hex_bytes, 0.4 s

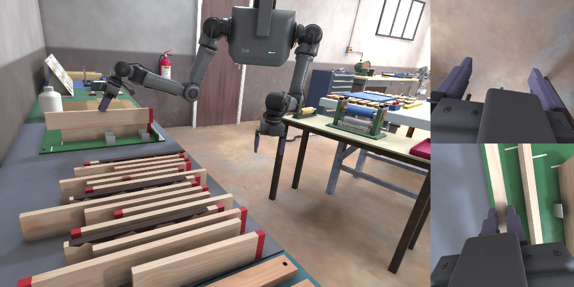R -509 308 1173, -41 88 -22, -47 0 88, 17. L 254 393 1000, 0 100 0, -100 0 7, 94. Base. Camera 489, 3 35 93, 100 -7 0

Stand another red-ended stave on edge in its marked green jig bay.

7F684D801800800800FF1800800800800800800000800800800
